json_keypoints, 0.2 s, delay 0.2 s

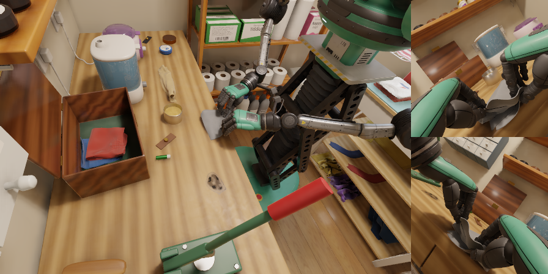R 360 -31 30, 50 28 -82, 77 30 57, 0, tips 16 37 126, 23 51 126, 4 51 126, -13 47 122, -28 49 109. L 385 48 42, 45 -28 -85, -80 30 -53, 0, tips 15 -46 124, 24 -54 127, 4 -45 123, -13 -47 122, -27 -49 109. Base. Camera 652 510 614, -24 -58 -78, -96 27 10
{"right": {"points": [300.4, -64.5, 128.7, 352.3, -33.8, 24.5, 367.7, -27.9, 35.8], "thumb": [15.8, 36.8, 125.8], "index": [22.9, 51.3, 126.0], "middle": [3.9, 51.2, 126.3], "ring": [-12.8, 47.2, 121.8], "little": [-27.9, 48.7, 109.3]}, "left": {"points": [330.6, 81.5, 143.2, 377.1, 50.5, 36.5, 393.0, 44.5, 47.1], "thumb": [15.2, -46.2, 123.8], "index": [23.6, -53.6, 126.7], "middle": [4.0, -45.4, 123.0], "ring": [-12.8, -47.3, 121.8], "little": [-27.5, -49.0, 109.3]}, "base": [0.0, 0.0, 0.000]}

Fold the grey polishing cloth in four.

{"right": {"points": [299.5, -66.4, 127.0, 351.0, -36.4, 22.4, 366.5, -30.4, 33.6], "thumb": [19.1, 71.1, 110.6], "index": [18.8, 32.7, 118.0], "middle": [4.7, 41.3, 121.2], "ring": [-12.8, 47.2, 121.7]}, "left": {"points": [328.3, 85.0, 129.7, 377.6, 54.4, 24.2, 393.2, 48.4, 35.2], "thumb": [18.4, -72.6, 110.0], "index": [19.6, -33.0, 117.7], "middle": [4.8, -42.6, 121.2], "ring": [-12.7, -48.0, 121.8], "little": [-27.4, -49.7, 109.3]}, "base": [0.1, 0.0, 0.000]}
